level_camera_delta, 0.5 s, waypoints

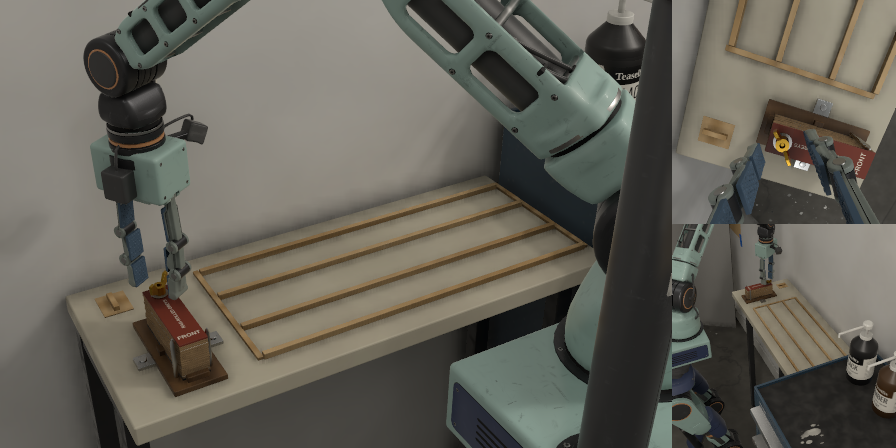R -228 644 956, 1 100 1, 88 -1 -47, 48. Base. Camera 738, 0 51 86, 100 1 0

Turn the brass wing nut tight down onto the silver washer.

R501500501498368500500 B500500500
